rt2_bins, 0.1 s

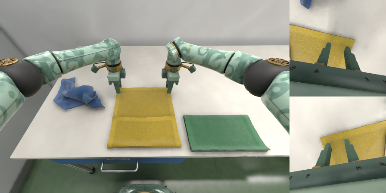R 583 -125 847, -9 1 -100, -100 -1 9, 34. L 583 135 847, -9 -1 -100, 100 0 -9, 34. Base. Head 0 52. Camera 159 0 1322, 62 0 -79, 0 -100 0

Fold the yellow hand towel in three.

0 134 128 126 128 127 128 176 134 128 127 128 127 128 176 128 128 128 128 128
